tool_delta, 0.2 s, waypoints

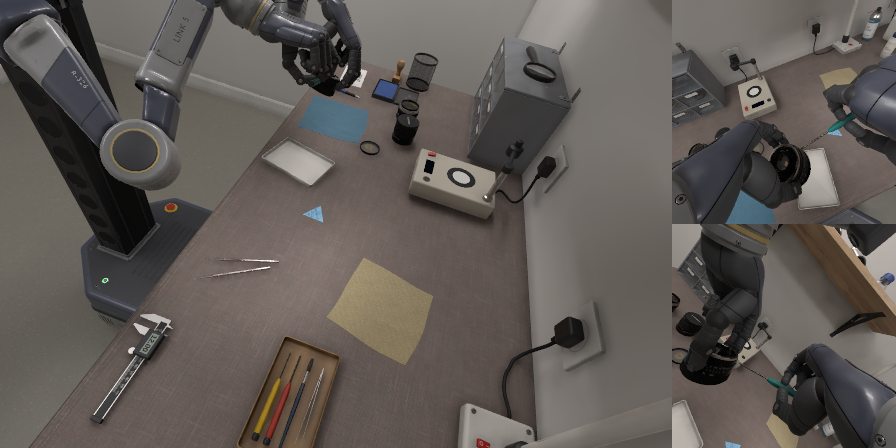R 25 342 631, 42 88 -19, 90 -43 -1, 0, tips 19 36 107, 19 54 108, 7 45 63, -10 43 56, -22 42 51. L 38 376 736, -33 91 -27, -92 -25 30, 55, tips 16 -13 124, 24 -83 125, 6 -84 125, -10 -43 55, -22 -42 51. Camera 596, 12 75 65, 99 -16 0

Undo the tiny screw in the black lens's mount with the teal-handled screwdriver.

R499499498500503497500t501506497i502491494m500500500r500500500l500500500 L500500500500500500485t504458487i499521497m500521495r500500500l500500500
